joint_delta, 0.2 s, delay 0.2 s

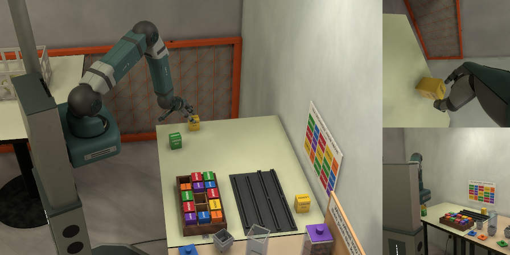R joints -27 64 107 -42 -53, 587 243 71, 57 -25 -78, 40 92 0, 32, tips 15 14 125, 15 79 125, 6 44 74. Torso joints 747. Base. Camera -216 -1348 1356, 36 71 -60, 89 -46 -2

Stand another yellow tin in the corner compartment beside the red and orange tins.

R499511493495501496t500505500i500495500m500500500 B500500500
